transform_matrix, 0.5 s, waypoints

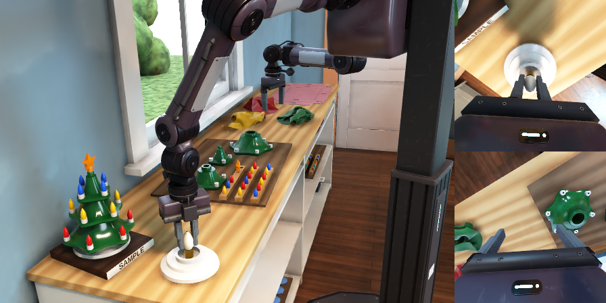R 582 -310 165, 0 0 -100, 0 100 0, 110. L 245 543 68, 0 0 -100, -45 -89 0, 24. Base. Camera -417 1152 626, 61 -71 -35, -77 -64 -4
right matrix: -1.000 0.000 -0.002 0.582 0.000 1.000 -0.002 -0.310 0.002 -0.002 -1.000 0.165; gripper: 0.110
left matrix: 0.894 -0.448 0.000 0.245 -0.448 -0.894 -0.003 0.543 0.002 0.002 -1.000 0.068; gripper: 0.024
base: 0.000 0.000 0.000

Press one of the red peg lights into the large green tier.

left matrix: 0.893 -0.449 0.001 0.245 -0.449 -0.893 -0.003 0.544 0.002 0.002 -1.000 0.068; gripper: 0.039
